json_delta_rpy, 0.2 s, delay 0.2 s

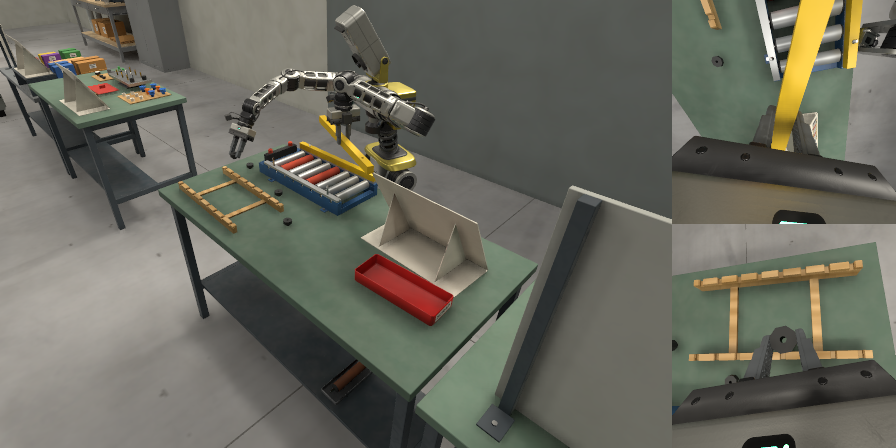R 673 -65 170, 50 27 -82, 47 -88 0, 32. L 331 300 318, 0 0 -100, -100 5 0, 24. Base. Camera 926 1612 937, -33 -76 -57, -92 40 0

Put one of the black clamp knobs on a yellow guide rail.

{"right": {"grip": 0.20}, "left": {"position": {"x": 11.5, "y": -33.6, "z": -24.0}, "rotation": {"roll": 0.1, "pitch": 0.1, "yaw": 2.9}, "grip": 0.12}}
